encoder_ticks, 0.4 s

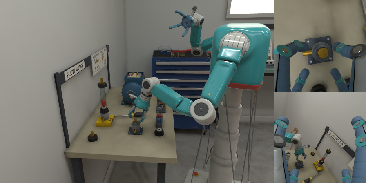R joints 54 34 -17 139 66 -59 134, 343 -10 567, 29 95 -7, 89 -30 -34, 126, tips 0 -73 123, 72 0 123, 0 72 123, -72 0 123. L joints 9 38 -9 108 -146 83 -11, 456 375 107, 42 -3 -91, 77 -52 37, 61, tips 0 36 123, 35 0 123, 0 -39 123, -38 0 123. Torso joints 544. Base. Camera -10 1284 628, 42 -84 -35, -90 -44 -2
2661,2430,1851,3624,2800,1382,3569,126,0,-73,123,72,0,123,0,72,123,-72,0,123,2147,2478,1947,3279,382,2990,1923,61,0,36,123,35,0,123,0,-39,123,-38,0,123,544,0,0,2048

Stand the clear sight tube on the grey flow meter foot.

2659,2430,1851,3625,2799,1383,3568,126,0,-73,123,72,0,123,0,72,123,-72,0,123,2018,2516,2168,3347,567,2999,1945,62,0,37,123,38,0,123,0,-38,123,-38,0,123,545,0,0,2048
